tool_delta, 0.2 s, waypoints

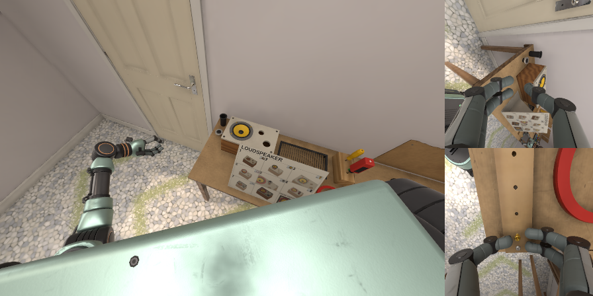R 662 872 31, 0 100 0, 35 0 93, 17, tips 0 -18 129, 12 17 130, -12 16 130. L -316 639 400, 58 61 54, 44 -79 43, 17, tips 0 17 145, 12 -16 147, -12 -17 147. Base. Camera 1670, 0 86 51, 100 0 0

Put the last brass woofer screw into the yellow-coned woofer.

R499500500500500500499t500500500i500500500m500500500 L500500500500500500499t500500500i500500500m500500500 B500500500
